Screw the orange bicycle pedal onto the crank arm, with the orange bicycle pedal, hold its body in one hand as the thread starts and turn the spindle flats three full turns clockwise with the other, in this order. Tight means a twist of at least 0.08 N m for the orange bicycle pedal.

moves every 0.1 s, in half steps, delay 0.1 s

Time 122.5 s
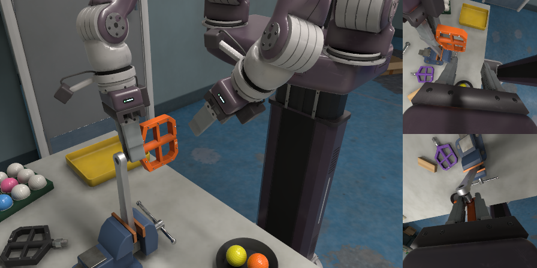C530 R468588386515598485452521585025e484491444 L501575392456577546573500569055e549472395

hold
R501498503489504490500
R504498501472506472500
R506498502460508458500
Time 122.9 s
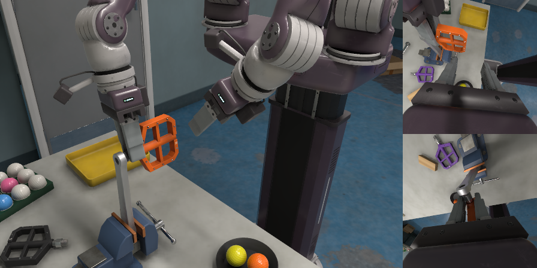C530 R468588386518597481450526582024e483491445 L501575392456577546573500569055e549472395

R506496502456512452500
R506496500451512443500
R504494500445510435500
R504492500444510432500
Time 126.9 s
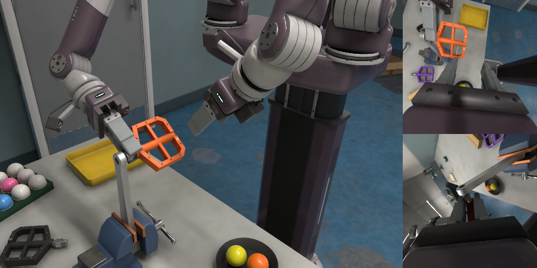C530 R469588385563544436484588545022e463510454 L501575393456577546573500569055e549472395

R500490500450506439500
R499490502458506446500
R499492502464506453500
R500492504478504466500
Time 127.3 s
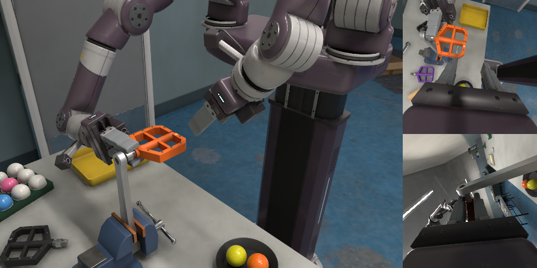C530 R469587385570487430524597505022e459541455 L501575392456577546573500569055e550472395

R500494504494504481500
hold
hold
R500494504507502492515
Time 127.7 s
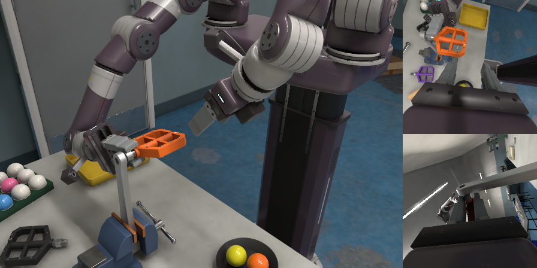C530 R469586385567469433535593492022e462552455 L501575392456577546573500569055e550472395

hold
hold
hold
R502498501508500503500
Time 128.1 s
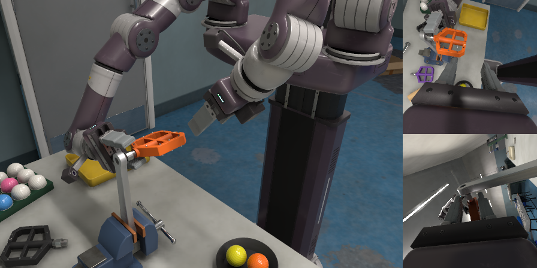C530 R469586385566469431537593494037e461551455 L501575393456577546573500569055e549472395

R500500496527500521500
R501502496545500540500
R502502501560498556500
R503502503569496566500
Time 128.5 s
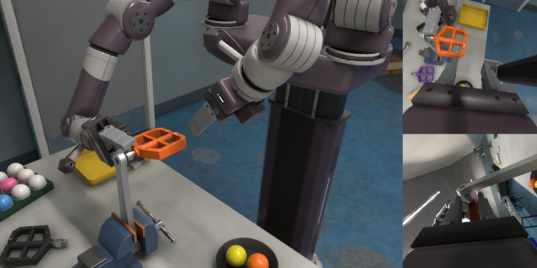C530 R469587384568492427523597511037e459537455 L501575392456577546573500569055e549472395

R504504506579496574500
R502506507585496576500
R500502506581496575500
R496500505572496570500
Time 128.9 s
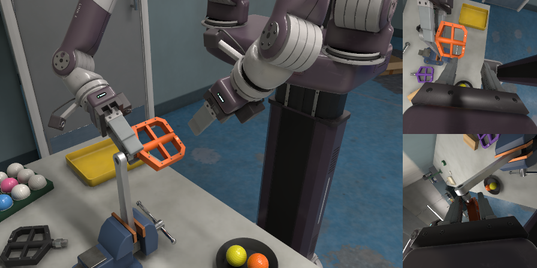C530 R469588386554563444476575562037e468502453 L501575393456577546573500569055e549472395

R493498502562498562500
R494496500548500550500
R496496500526500529500
R497498501508500512463
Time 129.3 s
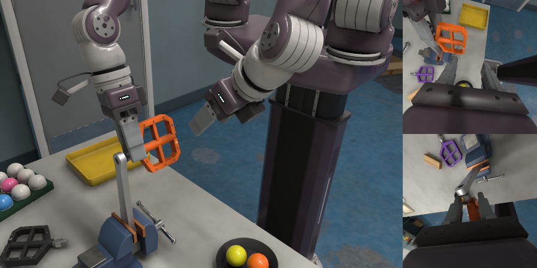C530 R468588386519596481453526585037e483491445 L501575392456577546573500569055e549472395

R499498504
hold
hold
R503498503496504494500
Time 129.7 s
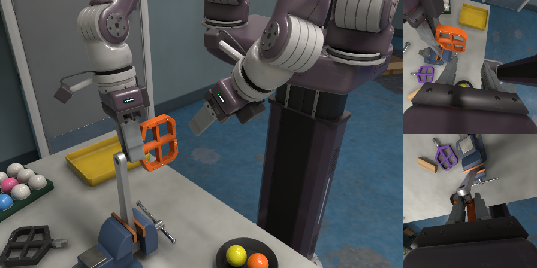C530 R468588385514598484451521585025e484491444 L501575392456577546573500569055e549472395

R503498503480506478500
R506498502465508463500
R506496502459510455500
R506496502456510447500
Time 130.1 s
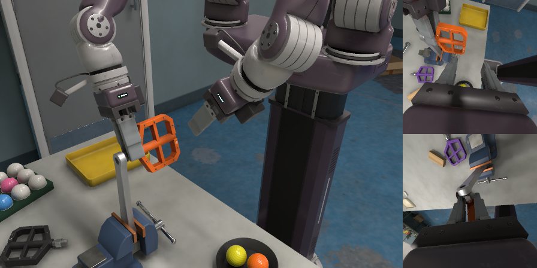C530 R468588385529591470452541578023e479492448 L501575393456577546573500569055e549472395

R506494500448510438500
R504492500443510434500
R504492500442510432500
R502490501444508432500
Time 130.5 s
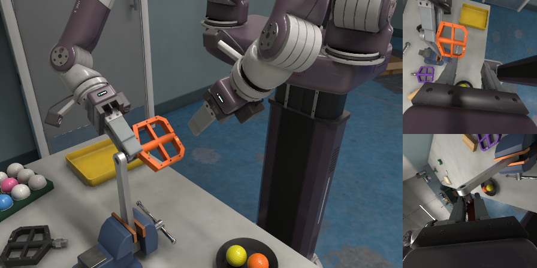C530 R469588385560552439479584550023e465506454 L501575393456577546573500569055e549472395

R502490501449508436500
R501492503455506443500
R501492503462504447500
R500494504471502457500
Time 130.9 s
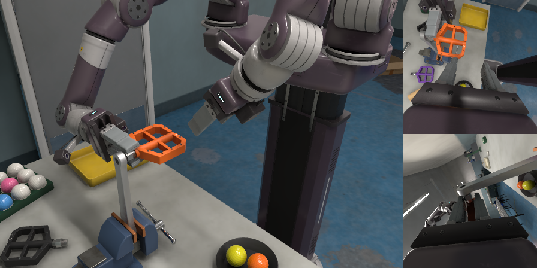C530 R469587385570492429520598508024e459538455 L501575392456577546573500569055e550472395

R500494504486502474500
R500496504500500487515
R500496504505500491513
hold
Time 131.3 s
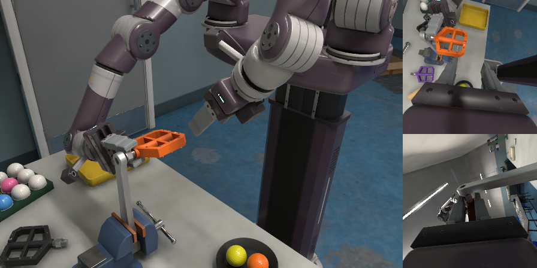C530 R469586384567469432536593492038e462552455 L501575392456577546573500569055e549472395

hold
R500500500509500503500
R501500498528500523500
R503500499544500542500
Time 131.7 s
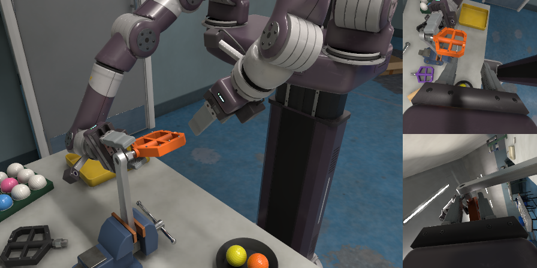C530 R469586385566471431537593496037e461550455 L501575393456577546573500569055e549472395

R504500501558498556500e491336495 Le500502500
R504502501570496564500
R505504504580496572500
R502506505584496578500
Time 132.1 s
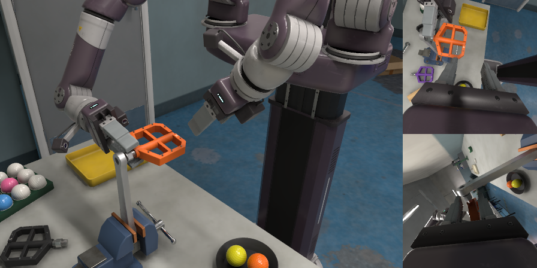C530 R469587385566526430501594535037e460518454 L501575393456577546573500569055e549472395

R498502506580496577500
R493498506572496570500
R492498504562498562500
R493496502548498550500
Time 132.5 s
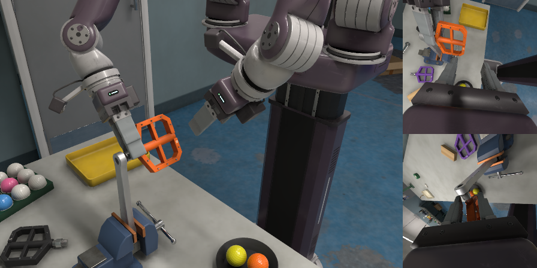C530 R469588386536586465460548578037e476492449 L501575393456577546573500569055e549472395

R496496500526500529500
R497498501509500510463
R499498502
hold
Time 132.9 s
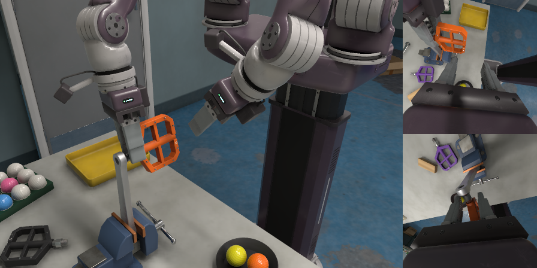C530 R468588386515598484452521585037e484491444 L501575392456577546573500569055e549472395

hold
R500496500495504496500
R503496499480506480500
R503496499464508465500
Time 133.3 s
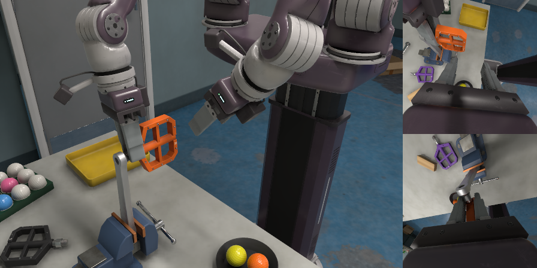C530 R468588386516597484450522584023e484491444 L501575393456577546573500569055e549472395

R504496500457510454500
R505494498453512448500
R503492497447512442500
R503490497443512436500
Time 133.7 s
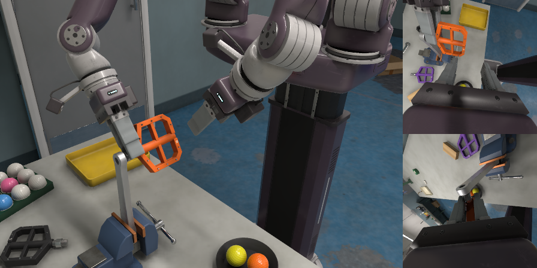C530 R468588385546577455462563568022e472496450 L500575393456577546573500569055e549472395

R501490496442512432500
R501488498442510432500
R500488500446508437500
R497490501454506445500
